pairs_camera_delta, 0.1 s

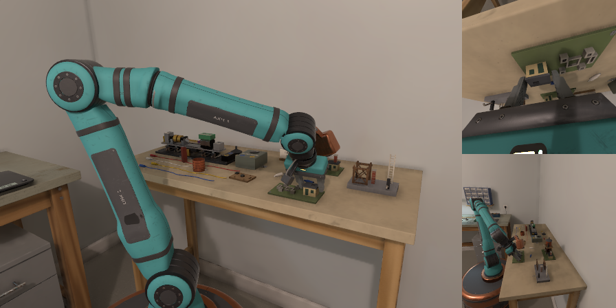R 242 95 923, 32 66 68, -84 -13 53, 51. Camera 396, -3 -96 -28

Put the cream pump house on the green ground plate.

position x=+0 y=+0 z=+0 rotation rx=+0.0 ry=+0.0 rz=+0.1 grip=+5
